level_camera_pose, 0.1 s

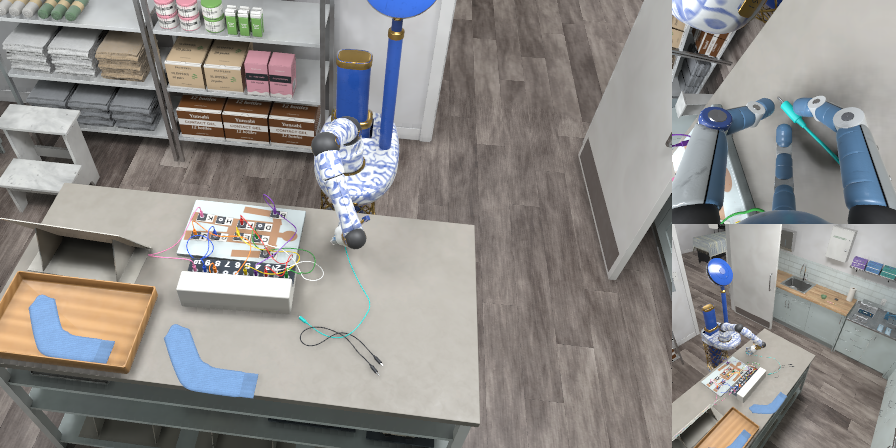R 47 1769 1456, -16 71 69, 18 71 -68, 24, tips 0 -20 147, 17 9 147, -17 10 146. Base. Camera 1796, 1 76 65, 100 -1 0
R512942614484571569518571432024t500500500i500500500m500500500 B500500500

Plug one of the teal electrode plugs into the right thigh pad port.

R512945614484571569518571432024
